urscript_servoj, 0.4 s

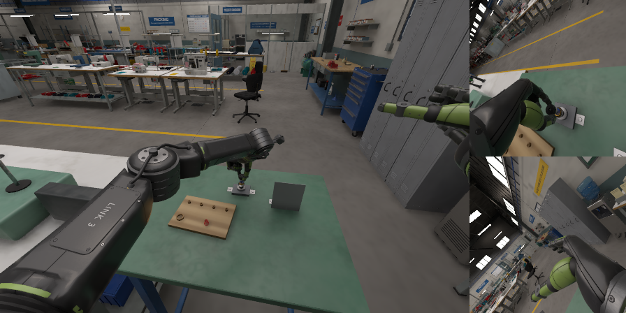R joints 80 54 -47 141 18 -91 150, 478 -188 448, 84 55 2, 54 -83 11, 96, tips 15 -12 123, 21 106 124, 4 106 125, -13 107 122, -28 104 102. L joints 91 9 -98 50 -121 85 -89, 671 137 83, -2 1 -100, -68 -73 0, 11, tips 14 -28 125, 17 -63 126, 7 -45 69, -10 -41 62, -21 -40 56. Torso joints 448. Base. Camera 110 20 538, 81 21 -54, 25 -97 0
servoj([1.3916, 0.9391, -0.8288, 2.4550, 0.3105, -1.5947, 2.6094]) # right
rq_move(0) # right
set_thumb([0.015, -0.012, 0.123]) # right
set_index([0.021, 0.106, 0.124]) # right
set_middle([0.004, 0.106, 0.125]) # right
set_ring([-0.013, 0.107, 0.122]) # right
set_little([-0.028, 0.104, 0.102]) # right
servoj([1.5831, 0.1487, -1.7145, 0.8750, -2.1188, 1.4855, -1.5458]) # left
rq_move(226) # left
set_thumb([0.014, -0.028, 0.125]) # left
set_index([0.017, -0.063, 0.126]) # left
set_middle([0.007, -0.045, 0.069]) # left
set_ring([-0.010, -0.041, 0.062]) # left
set_little([-0.021, -0.040, 0.056]) # left
set_torso([0.448])
set_base([0.000, 0.000, 0.0000])

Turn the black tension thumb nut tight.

servoj([1.5822, 0.1483, -1.7147, 0.8739, -2.1189, 1.4847, -1.5460]) # left
rq_move(255) # left
set_thumb([0.005, -0.038, 0.124]) # left
set_index([0.025, -0.056, 0.125]) # left
set_middle([0.007, -0.045, 0.068]) # left
set_base([0.000, 0.000, -0.0002])
